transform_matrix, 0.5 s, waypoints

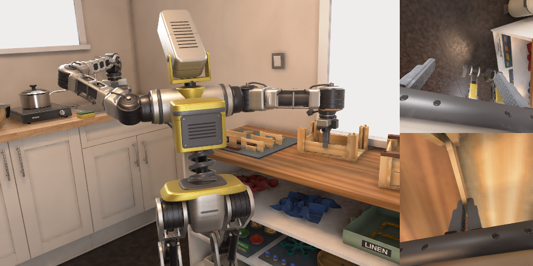R 106 -591 55, 0 0 -100, 62 -79 0, 6. L 463 276 250, 0 0 -100, 0 -100 0, 110. Base. Camera -1210 226 509, 95 -19 -25, -21 -98 -6
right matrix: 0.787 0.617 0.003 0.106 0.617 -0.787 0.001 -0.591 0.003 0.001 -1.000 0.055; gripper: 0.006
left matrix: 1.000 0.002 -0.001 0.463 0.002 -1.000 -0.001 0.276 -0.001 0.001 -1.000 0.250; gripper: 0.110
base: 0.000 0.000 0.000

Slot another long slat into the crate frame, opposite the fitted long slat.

right matrix: 0.787 0.616 0.002 0.106 0.616 -0.787 0.002 -0.591 0.003 -0.001 -1.000 0.055; gripper: 0.025
left matrix: 1.000 0.001 0.000 0.463 0.001 -1.000 -0.001 0.275 0.000 0.001 -1.000 0.251
